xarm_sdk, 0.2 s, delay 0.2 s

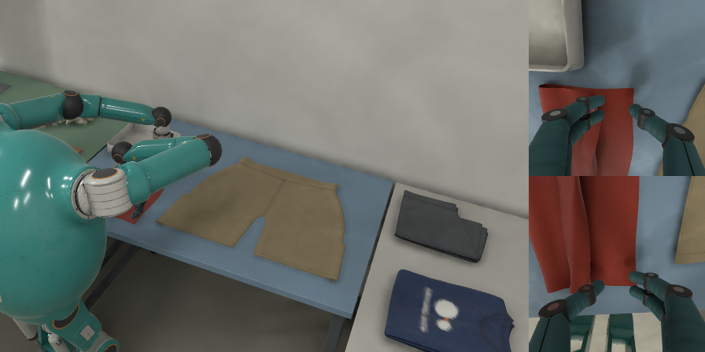R 307 -28 835, 1 -1 -100, 19 -98 1, 34, tips 0 -26 145, 12 25 146, -12 25 147. L 543 20 834, -1 -1 -100, 19 -98 0, 33, tips 0 26 145, 12 -25 146, -12 -25 146. Base. Camera -746 -1059 2093, 71 36 -60, 51 -85 9
right.set_servo_cartesian([306.7, -27.5, 835.5, 179.6, -0.3, 10.8])
right.set_gripper_position(228)
right.move_thumb(0.0, -26.0, 145.2)
right.move_index(11.5, 24.9, 146.2)
right.move_middle(-11.5, 24.9, 146.8)
left.set_servo_cartesian([542.9, 19.7, 833.7, 179.7, 0.3, 10.7])
left.set_gripper_position(225)
left.move_thumb(0.0, 25.7, 145.4)
left.move_index(11.5, -24.7, 146.2)
left.move_middle(-11.5, -24.9, 146.4)
base.move(0.0, 0.0, 0.0)

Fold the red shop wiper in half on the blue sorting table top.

right.set_servo_cartesian([306.4, -26.4, 826.7, 179.2, -0.3, 10.8])
right.set_gripper_position(232)
right.move_thumb(0.0, -26.5, 145.0)
right.move_index(11.5, 25.3, 146.2)
right.move_middle(-11.5, 25.3, 146.6)
left.set_servo_cartesian([541.6, 20.9, 825.3, 180.6, 0.3, 10.7])
left.set_gripper_position(229)
left.move_thumb(0.0, 25.9, 145.5)
left.move_index(11.5, -25.1, 146.3)
left.move_middle(-11.5, -25.2, 146.5)
base.move(0.0, 0.1, 0.0)
